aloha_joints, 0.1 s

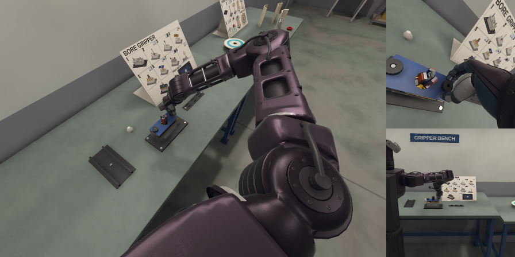R joints 96 53 -125 104 52 -45 73, 517 -226 102, -11 -1 -99, 99 0 -11, 30, tips 13 17 105, 20 59 105, 5 59 106, -8 33 50, -18 33 45. Torso joints 755. Base. Camera 108 -46 614, 45 -33 -83, -60 -80 0
[1.677, 0.921, -2.178, 1.818, 0.900, -0.792, 1.266, 0.37, 0.013, 0.017, 0.105, 0.020, 0.059, 0.105, 0.005, 0.059, 0.106, -0.008, 0.033, 0.050, -0.018, 0.033, 0.045, 0.755, 0.000, 0.000, 0.000]

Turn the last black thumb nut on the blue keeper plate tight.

[1.736, 0.935, -2.269, 1.747, 1.170, -0.525, 0.693, 0.36, 0.013, 0.018, 0.105, 0.020, 0.060, 0.105, 0.005, 0.059, 0.106, -0.008, 0.033, 0.053, -0.018, 0.033, 0.049, 0.755, 0.000, 0.000, 0.000]
